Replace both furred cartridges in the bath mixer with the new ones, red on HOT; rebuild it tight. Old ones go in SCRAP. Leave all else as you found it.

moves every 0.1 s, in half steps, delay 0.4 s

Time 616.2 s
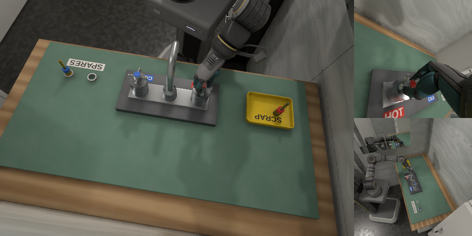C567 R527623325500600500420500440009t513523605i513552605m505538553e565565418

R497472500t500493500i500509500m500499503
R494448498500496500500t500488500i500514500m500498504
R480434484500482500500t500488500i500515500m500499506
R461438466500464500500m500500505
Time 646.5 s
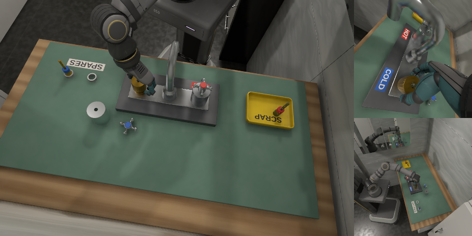C567 R480632333476594525567535434051t513508605i520571605m505571605e524559391

R490500502499652502500
R492498504499652502500
R492498504499654502500
R493498505500654500500
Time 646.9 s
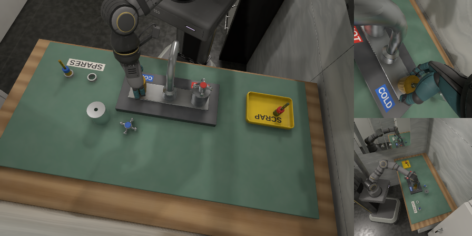C567 R480632333503594535493535407051t513508605i520571605m505571605e533560393

R495498506500654500500
R497500507500652500500e512538489
R498500509499652502500e497526487
R498500509499654502500e481512485
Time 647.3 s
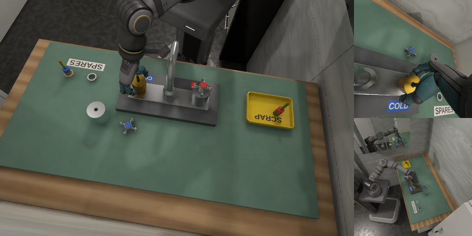C567 R480632333528594521425535444051t513508605i520571605m505571605e542568392

R499500507502654501500e470506483
R502498507502654501500
R502498507502652501500e455502479
R503498505500642500500e454500481
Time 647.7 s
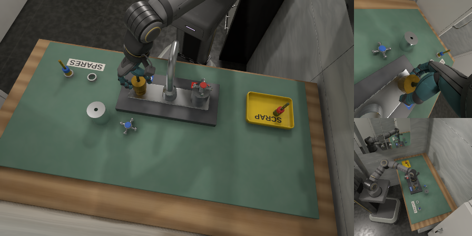C567 R480632333534594492409535521051t513508605i520571605m505571605e543574390

R502498504500624500500e453488488
R500498503500584500500
R500498503500546500500
hold
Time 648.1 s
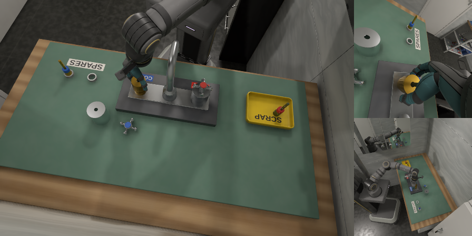C567 R480632333517594470455534583051t513508605i520571605m505571605e536574387

hold
hold
R497500500
R497500500500498500500t500506500i500494500m500494500
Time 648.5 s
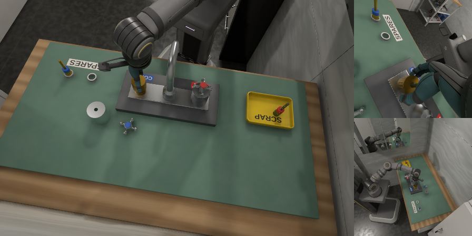C567 R480631333504594466489534593051t513508605i520571605m505571605e533573386

R498502499500494500500t500511500i500488500m500489500
R498502499500492500500t500502500i499499500m500499500
R498500499500492500500t500508499i499498500m500499499
R496500499500474500500t501515497i499494499m500495498
R496500499500442500500t501520496i499490499m500491498
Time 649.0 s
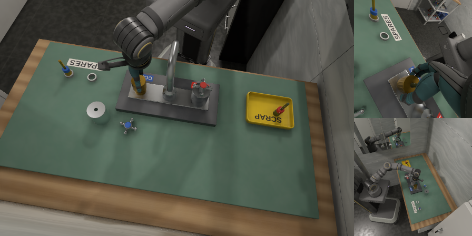C567 R480632333504594466488534593042t513511605i521566605m505566605e532573386

R493500499500404500500i499489498
R491500498498376499500t501519496i499487498m500489498
R493500497498358499500
R492498494498350499500
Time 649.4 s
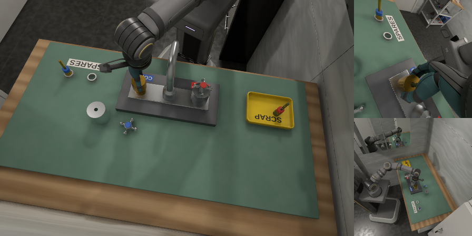C567 R480632333509594467475534591039t513514604i520566605m505566605e533573387

R495498493500348500500e505440535
R496500492500348500500
R499500492498346499500
R501500493498346499500
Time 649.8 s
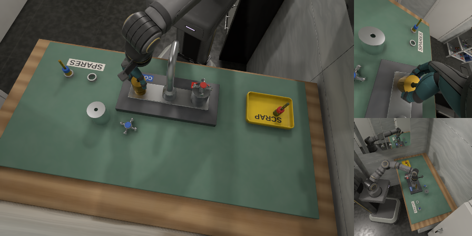C567 R480632333529594482421534550039t513514604i520566605m505566605e538568391

R502500494498346499500
R502500494498348499500
R505498494501348498500e432460517
R505498497501346498500e450486501
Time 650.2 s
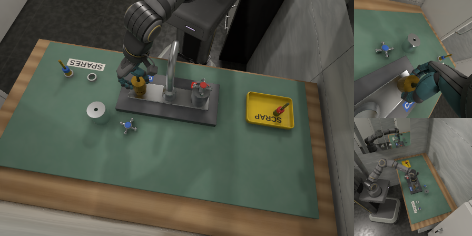C567 R479632333533594510410534473039t513514604i520565605m504565605e535557396

R507498498501346498500e470508486
R506498499501346498500e480524474
R507498501501346498500e482530468
R506498502501346498500e482536465
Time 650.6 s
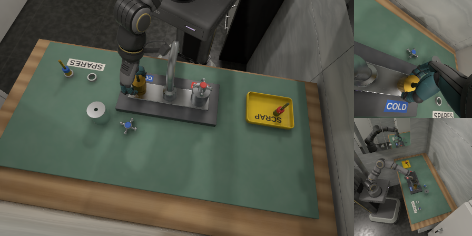C567 R480632333513594532462534414039t513514604i520565605m505565605e525550399

R506498505500346500500e485540465
R505498507500346500500e486544463
R504498508500346500500t500520496e487540469
R501498508500346500500e491542470
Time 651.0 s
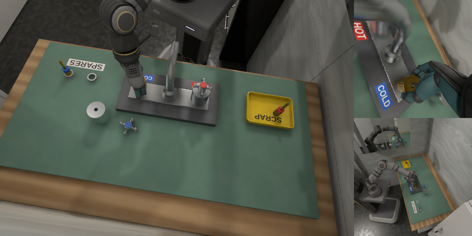C567 R480631333485594531540534415039t513514604i520565605m505565605e522554395

R501498508502346501500
R498498509502346501500
R497498507502362501500
R496498505500388500500
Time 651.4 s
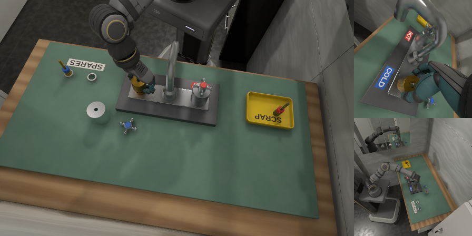C567 R480631333467594508591534476039t513514604i520565605m505565605e520560390

R496500505500412500500e489492504
R496500505499430502500e468468518
R497498503499454502500
R497498500
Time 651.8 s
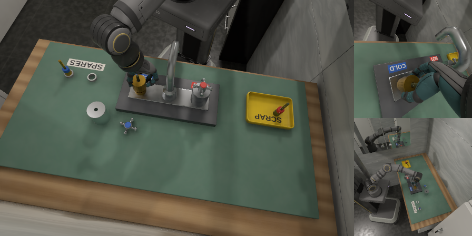C567 R480631333471594483581533548039t512514604i520565605m505565605e519564388

hold
hold
hold
R500498500499506502500t501515497i500493499m500493498
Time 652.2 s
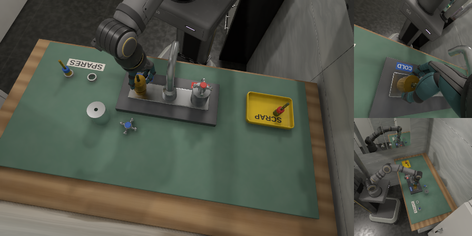C567 R480631333478594475562533571039t512514604i520565605m505565605e514560390

R500498500499516502500t500504500i500498500m500498500
R500500500499546502500t500499500i500501500m500501500e515508494
R501500498499578502500t500499500i499501500e527518489
R501500496499612502500t501498500i499502500m500502500
R501498493499634502500t501498500i500502500m500503500
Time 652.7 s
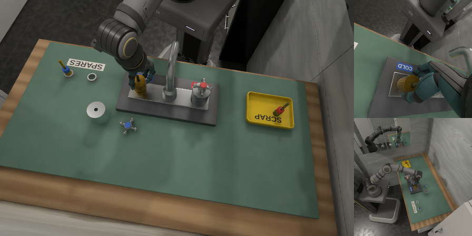C567 R480631333478594475563533570039t512514604i520565605m505565605e514560390

R499498492500646500500t501496500i500505500m500505500
R499498492498652499500
R498498493498652499500t501498500i500502500m500502500
R497498495500652500500m501500500
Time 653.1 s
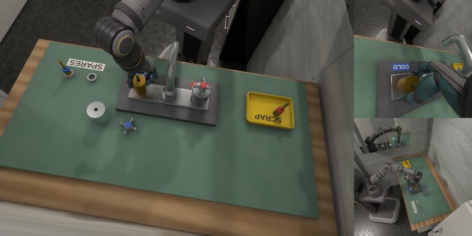C567 R480632333468594487587534536044t511510604i520567605m505567605e518562389

R494498495500652500500
R493498497500652500500
R491498498498654499500
R491498498498654499500e554504513
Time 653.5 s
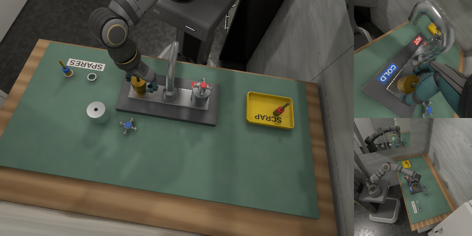C567 R480631333469594515584535459051t512507604i520571605m505571605e522560391

R492500501500654500500
R492500501500652500500
R492500504500652500500
R492498504499652502500
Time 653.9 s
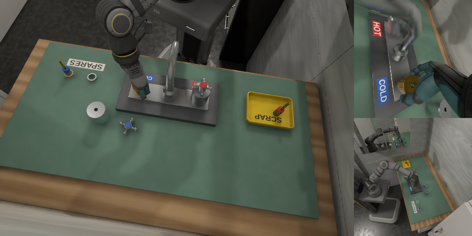C567 R480631333492594534523535409051t513507604i520571605m506571605e531560393

R493498505499652502500
R495498506499654502500
R497500507500654500500e513542487
R498500509500654500500e496526486
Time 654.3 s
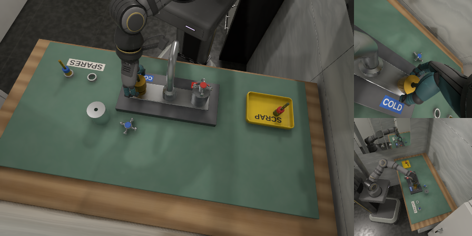C567 R480631333520594529446535423051t513507604i520571605m506571605e540566393

R498500509500654500500e481514485
R499500507502654501500e470506483
R501498506502654501500
R502498507502652501500e454498481
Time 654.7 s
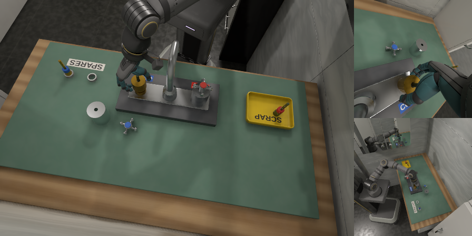C567 R480631333535594503407535491051t513507604i520571605m506571605e543573391

R503500505502640501500
R503498505500624500500e455486489
R500498503500584500500
R500498503500546500500
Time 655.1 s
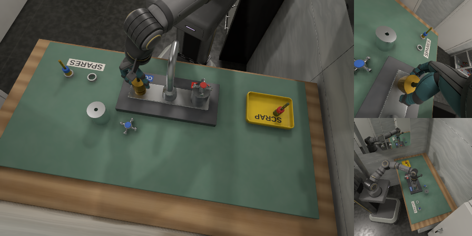C567 R480631333525594476433535565051t513507604i520571605m506571605e538575388

hold
hold
hold
hold
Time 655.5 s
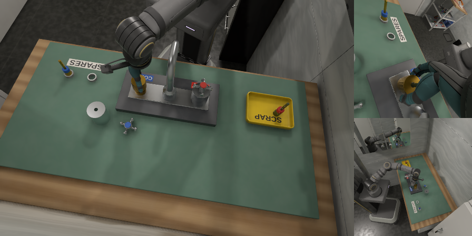C567 R480631333506594466485534593051t513507604i520571605m506571605e532573386

R497498500500496500500t500506500i500494500m500494500
R498498499500494500500t500511500i500489500m500489500
R498498499500492500500t500501500i500497500m500497500
R497500500500486500500t500506499i500499499m500499499
R496500499500458500500t501514498i499495499m500495498
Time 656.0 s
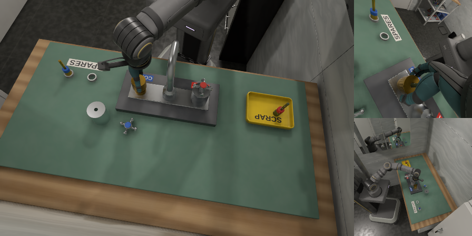C567 R480631333504594466488534593049t513508605i520570605m506570605e532573386

R494500498500426500500t501520496i499491499m499491497
R494498498500390500500
R493498497500368500500t501520496i499489499m500489498
R493498497500356500500t501519496i499488498
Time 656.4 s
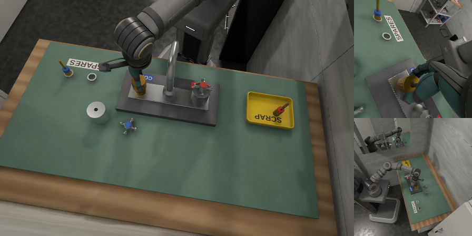C567 R480631333507594467480534592041t513513604i520566605m506566605e533573386

R494498495500352500500
R495500493500350500500e502440535
R498500493500350500500e485432537
R498500493500350500500
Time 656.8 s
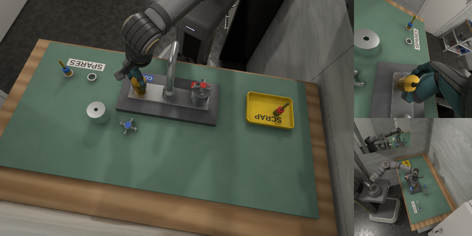C567 R480631333526594479427534560039t513514604i520566605m505566605e537569390

R501500493497350500500
R502500494498350499500
R504500495498348499500
R504498495500348500500e436464515
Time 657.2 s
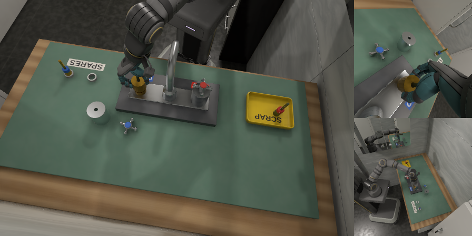C567 R480631333533594506407533485039t513514604i520565605m505566605e536559395

R505498497498348499500e454488499
R507500498498350499500e471508484
R506500499498350499500e479522472
R506500502498348499500e484534466
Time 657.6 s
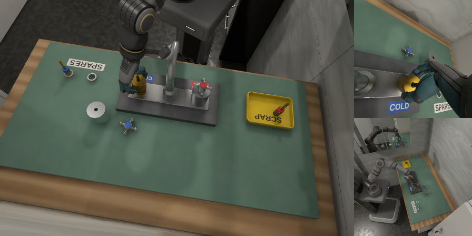C567 R480631333517594528449533420039t513514604i520565605m505565605e526549400

R505500504498348499500e485540462
R505500504498348499500e485546462
R503500505498350499500e483546463
R501500506498360499500
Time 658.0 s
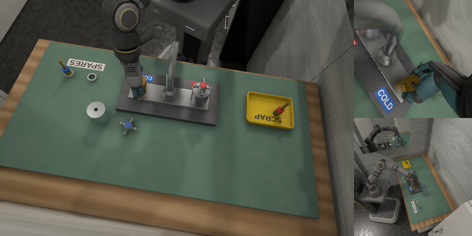C567 R480631333491595531526532409038t512514604i520565605m505565605e522552397

R501498506500378497500e487538471
R499494504499418494500
R497492503499456492500
R499492502
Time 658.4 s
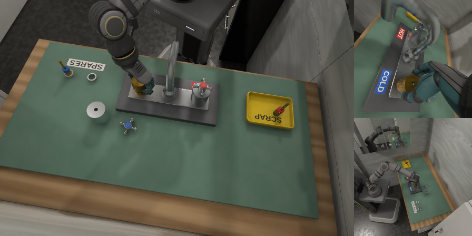C567 R480631333472595514585531459038t512514604i520565605m505565605e520559391

hold
hold
hold
R497480500
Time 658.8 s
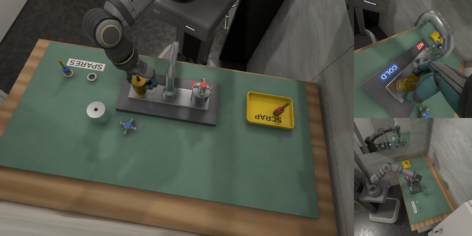C567 R480630333472596503596528492038t512514604i520565605m505565605e517562389

R497460500
R496430502
R493412502500506500500
R482412503500520500500
R468430505500540500500
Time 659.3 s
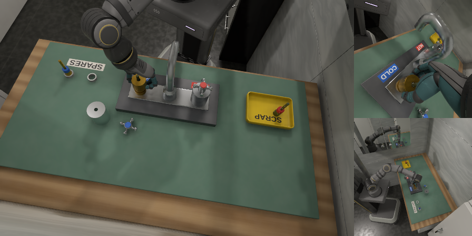C567 R480629333473596503596527492038t512514604i520565605m505565605e517561389

R448468507498562499500
R432508507500580497500
R420552510500596497500
R410584512498606499500
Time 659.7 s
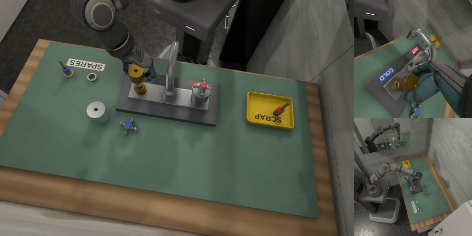C567 R479616333473596504595528486038t512514604i520565605m505565605e516557391

R407604512498610499500
R410612512498606499500
R426604512500588500500
R446590510499564502500
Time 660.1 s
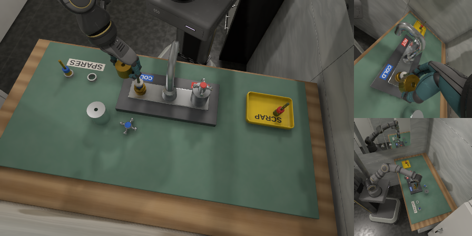C567 R468618334478596516580527446038t512514604i520565605m505565605e513558391

R467570506499538502500
R482550503499520502500
R493530502
hold
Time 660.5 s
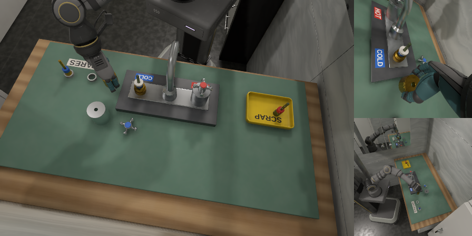C567 R455635336491597524539526412038t512514604i520565605m505565605e511565387

hold
hold
hold
Rt501510499i500495500m500495499
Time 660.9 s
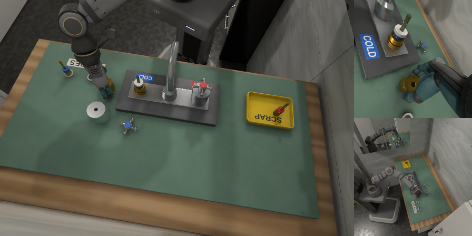C567 R452644337493597525527526407038t512514604i520565605m505565605e510567386

Rt500499500i500499500m500499500
R497500500500498500500i500501500m500501500
R497496500t500499500i500501500m500502500
R500470500t500499500i500502500m500503500
R503438500498500499500t500498500i500503500m500503500
R520410498494498498500t500494500i500505500m500504500
R542398496488494496500t500496500i500503500
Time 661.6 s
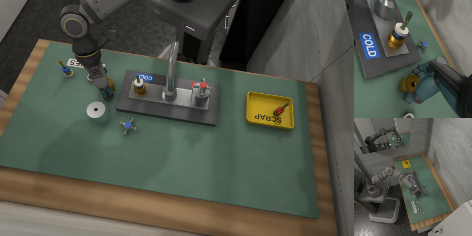C567 R452644337493597525527526407041t512512604i520566605m505566606e510567386

R573398493482488493500
R596406490476482491500
R604420489473480489500t501500500
R601438490473482489500
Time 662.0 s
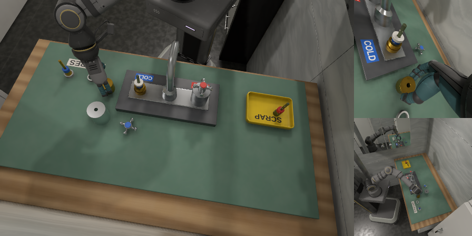C567 R454634337493597523528524407048t512509604i520570605m505570606e513562389

R584470491478484490500
R565502493484488492500
R539538496
R520560498495496496500
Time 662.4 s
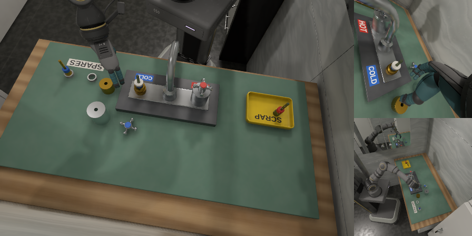C567 R469619334496599510538510408050t512508604i520571605m505571606e521550398

R506564499
R500554500
R500538500
R499526502
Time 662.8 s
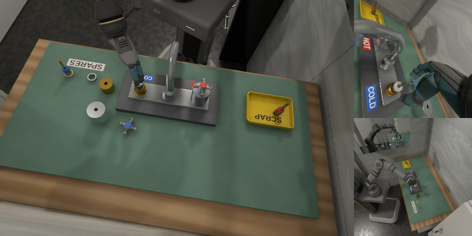C567 R479620333500600500544500410050t513508604i520571605m505571606e524548400

R499516502
hold
hold
hold
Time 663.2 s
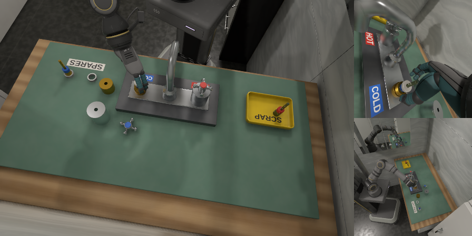C567 R480629333500600500544500410050t513508604i520571605m505571606e523551398

hold
Rt500506500i500495500m500495500
R500498500500498500500
Ri500495500m500495500
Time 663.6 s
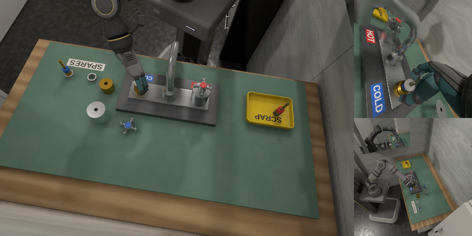C567 R480630333500600500544500410050t513508604i520571605m505571606e523551397

Rt500504500i500495500m500494500
R497500500t500504500i500495500m500494500
Rt500504500i500495500m500494500
Rt500504500i500495500m500494500
Rt500504500i500495500m500494500
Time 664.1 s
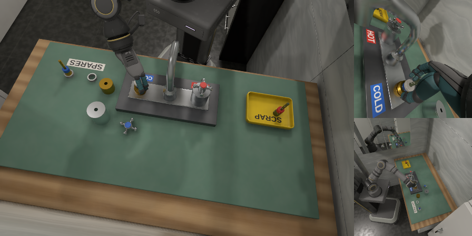C567 R480630333500600500545500411038t513513604i520565605m505565606e523551397

Rt500504500i500495500m500494500
Rt500504500i500495500m500494500
Rt500504500i500495500m500496500
Rt500501500i500499500m500498499
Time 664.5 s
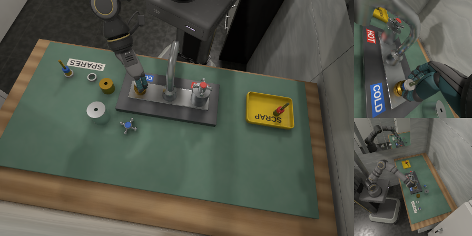C567 R480630333500600500545500411027t513518604i520558605m505557606e523552397

Rt500505499i499498499m500496498
Rt500509498i499496499m500495498
Rt500511497i499495498m500494497
R499496502
R499476502t501511497i499494498m500492497
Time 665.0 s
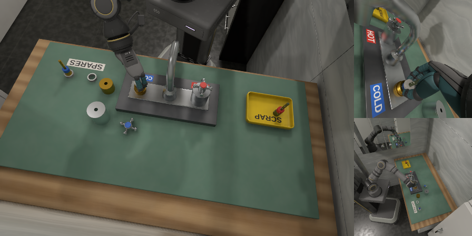C567 R480630333500600500545500411022t513520605i521555606m505554606e523552397

R499450502500502500500i499494499
R499416502
R493398502500504500500
R477404507500512500500
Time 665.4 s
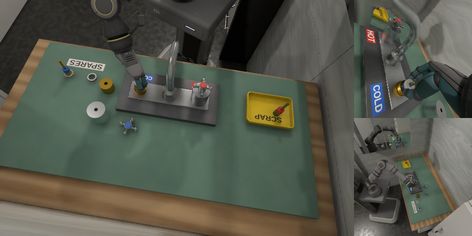C567 R480630333500600500545500411020t513521604i520554605m506554605e523551397

R453428513500524500500
R416466524500542500500
R383496533500560500500
R356518540500574500500
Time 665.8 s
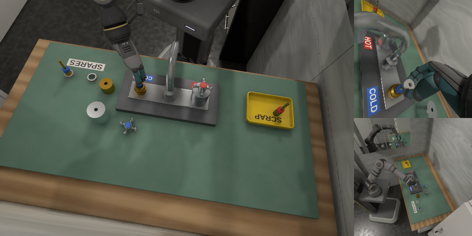C567 R480617333500600500544500410020t514521604i520554605m506553605e524547402

R341526543500582500500
R336530547500586500500
R334532548500586500500
R338530546500584500500
